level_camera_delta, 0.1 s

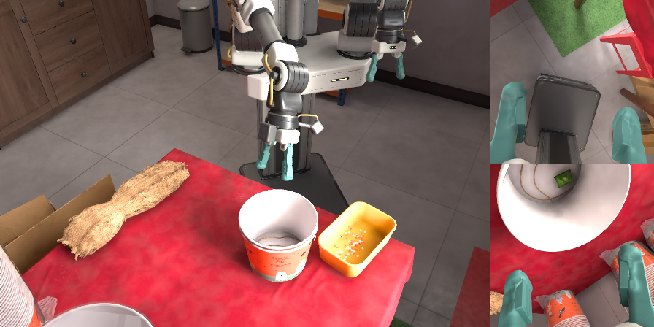R 39 606 683, -17 88 -45, 60 -27 -76, 72. L 351 580 1014, 0 96 -28, -98 -5 -20, 72. Camera 1560, -2 65 76, 100 4 0

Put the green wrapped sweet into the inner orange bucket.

done
